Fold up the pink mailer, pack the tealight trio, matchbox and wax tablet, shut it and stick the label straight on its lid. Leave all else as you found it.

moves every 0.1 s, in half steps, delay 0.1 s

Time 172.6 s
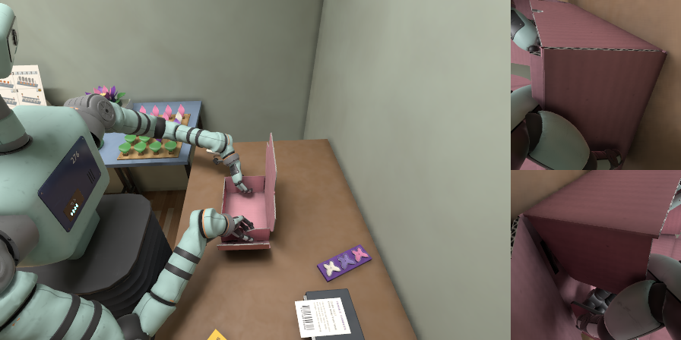C543 R493670360564573477517516597000t512532604i517543604m503545605e429648286 L490671416562578504494500600016t515475604i518447605m504446604e397633464

L496516505496504483500
L496518505
hold
hold
L498516504494506508500t500482493i499510496m500503499
L500512504494504530500t501473488i499517493m500506498
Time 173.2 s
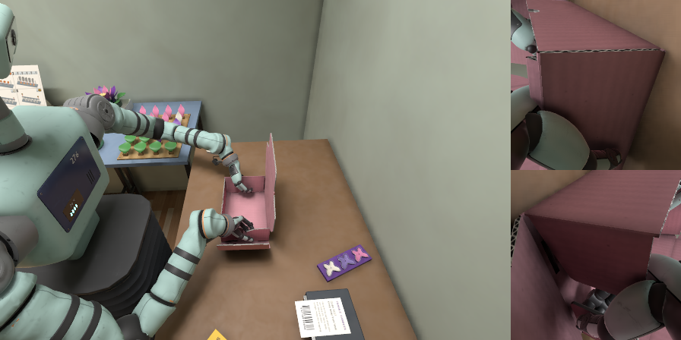C543 R493670360564573477517516597000t512532604i517543604m503545605e429648286 L490671416561579505493499600015t514474604i518448605m504447604e399632465

L505506504493504536500t503472487i499517493
L506502501493504541500t505473488i499517493m500507498
Rt500511496i500494498m500497499 L503498497496502535500i499516493
L501496494498502525500t505478490m500507498
L501496494i500517493
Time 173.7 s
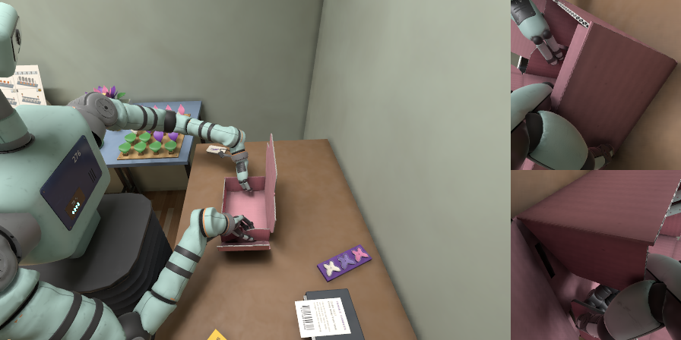C543 R494670361564573476517517597000t512532604i517544605m503544605e429648286 L490672417530595502494500600005t512468602i517451604m504450603e412624465

hold
hold
hold
hold
L496502500500500485500t505482493i503513495m500505498
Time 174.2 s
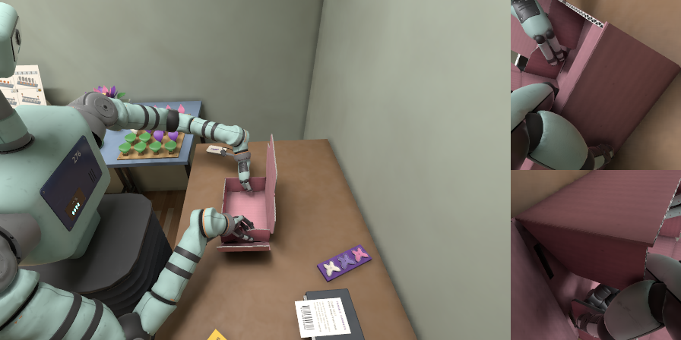C543 R493670361564573476517517597000t512532604i518544605m503544605e429648286 L490672416527596501495500600005t511468602i514451604m503450603e412624464

L493506501501500468500t505486495i503510496m500503499
L491506500500500465500t505489496i503509497
L492506499500500470500t504491497i501507497m500502499
L494508499500500474500t504492497
L496510500501500478500t503492497i500506497m500501499
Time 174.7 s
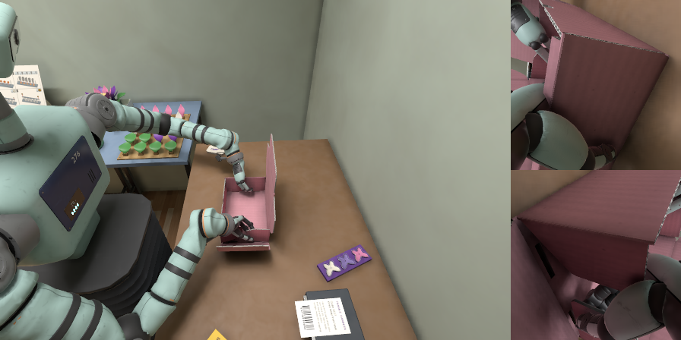C543 R493670360564573477517517597000t512532604i518544605m503544605e429648286 L490671416552585502495501600006t513470603i517451604m503450604e402629465

L495512502501502478500t501491497i500504498m501500500e466530488
L492514503500502476500t500491497m500499500
L492516503500502476500t500489497i500504499m500501500
L494518504498504475500
L494518504497504481500t500489496
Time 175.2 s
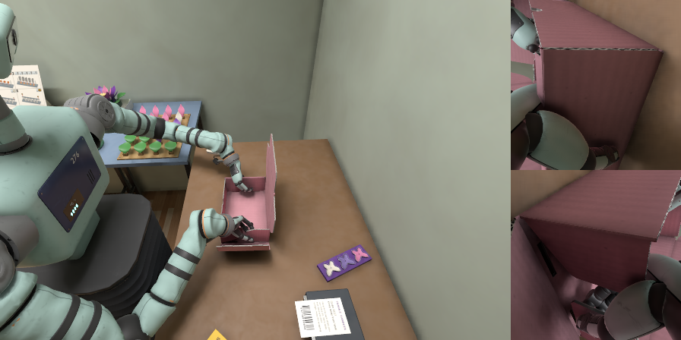C543 R493670360564573477517516597000t512532604i517544605m503544605e429648286 L490671416563578504494500600007t514471604i518453603m503451603e396633464

Lt500489496
hold
hold
hold
L497512503495506507500
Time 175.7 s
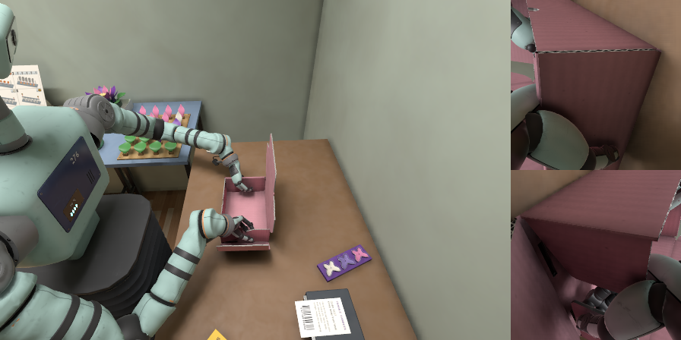C543 R493670360564573477517516597000t512532604i517544605m503544605e429648286 L490671416563578505493499600006t514471604i518453604m503451603e396634464

Rt500508497i500495498m500498499 L498508504495508526500t500490497
Rt500503499i500498499m500499499 L505502504495506533500
R497492501t500499500i500501500m500501500 L506496502494504534500t502493498i500503499
R487456499t500499500i500501500m500502500e521486492 L503494499497502523500t501499500i500502500
R476420496t500498500i500502500m500502500e527482494 L499490497t500502501i500501500m500501500
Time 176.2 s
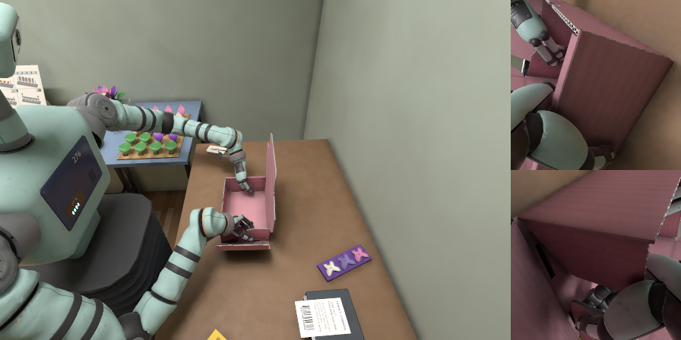C543 R493667361564573476517517597002t512531604i518545605m503545605e431647286 L490672417538592502495500600006t512470604i518452604m503450604e408626465

R471406492t500498500i500503500m500503500 L493466497t500502500i500500499m500499500
R477402483502502501500t500494500i500507500m500507500 L488440497t500502500i500499500m500498500
R485406465519508506500t500489500i500513500m500513500 L487430499t500502500i500497500m500497500
R493416445538514512500t500484500i500517500m500516500 L487428499t500506500i500494500m500494500
R498442423547518516500t500481501i500519501m500517501 L488430497t500506500i500493501m500494501
